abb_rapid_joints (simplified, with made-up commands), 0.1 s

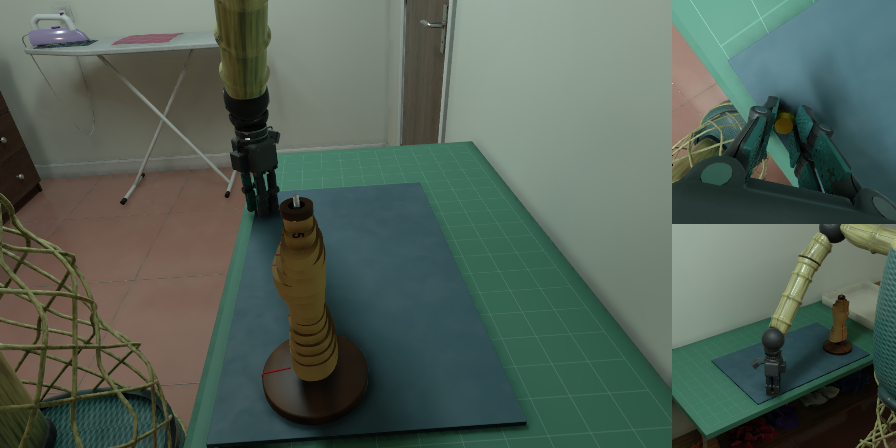R joints 97 -9 43 97 93 41 -120, 546 207 28, 0 0 -100, 67 -74 -1, 23. Torso joints 817. Camera 653 -638 498, 5 84 -54, 99 -9 -5
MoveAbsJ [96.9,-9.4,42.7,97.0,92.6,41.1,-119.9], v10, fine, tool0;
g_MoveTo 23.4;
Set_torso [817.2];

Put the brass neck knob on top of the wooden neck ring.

MoveAbsJ [97.4,-9.2,43.1,97.5,92.8,41.3,-119.9], v20, fine, tool0;
g_MoveTo 18.1;
